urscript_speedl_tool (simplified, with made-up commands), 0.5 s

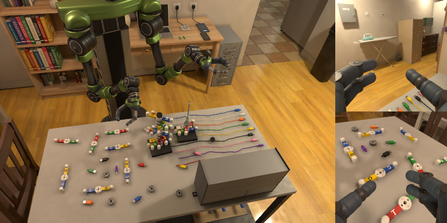R -235 955 850, -45 51 -73, -89 -22 40, 44, tips 0 -31 145, 12 30 147, -12 30 147. L 349 737 1082, 92 2 -39, -39 14 -91, 43, tips 0 31 145, 12 -30 146, -12 -30 146. Base. Camera 1837, 2 72 70, 100 -2 0

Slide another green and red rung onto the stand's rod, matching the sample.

right: speedl(in_tool([0.024, 0.190, 0.175, -0.59, -0.15, 0.36]), a=5)
right: rq_move(167)
right: set_thumb([0.000, 0.000, 0.000])
right: set_index([0.000, 0.000, 0.000])
right: set_middle([0.000, 0.000, 0.000])
left: speedl(in_tool([0.000, 0.000, 0.000, 0.00, 0.00, 0.00]), a=5)
left: rq_move(167)
left: set_thumb([0.000, 0.000, 0.000])
left: set_index([0.000, 0.000, 0.000])
left: set_middle([0.000, 0.000, 0.000])
set_base([0.000, 0.000, 0.000])
